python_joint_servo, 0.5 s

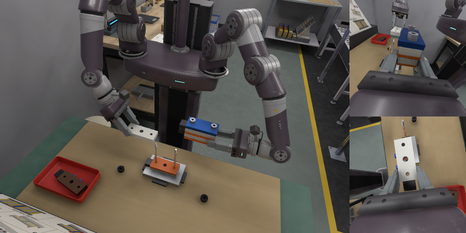R joints -6 32 16 110 66 38 37, 418 -21 205, 0 56 -83, 100 0 0, 46. L joints 46 42 73 32 -133 -108 -156, 351 265 202, 0 -99 -11, -100 0 0, 52. Torso joints 839. Base. Camera 926 283 784, -72 -21 -66, -32 94 6
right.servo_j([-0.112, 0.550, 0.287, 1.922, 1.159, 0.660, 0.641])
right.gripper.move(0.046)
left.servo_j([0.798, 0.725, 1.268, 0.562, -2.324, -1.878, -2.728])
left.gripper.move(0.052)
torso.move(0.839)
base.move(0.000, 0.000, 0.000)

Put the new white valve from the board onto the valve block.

right.servo_j([-0.343, 0.612, 0.265, 1.822, 1.264, 0.609, 0.782])
right.gripper.move(0.035)
left.servo_j([0.798, 0.728, 1.268, 0.563, -2.320, -1.886, -2.730])
left.gripper.move(0.042)
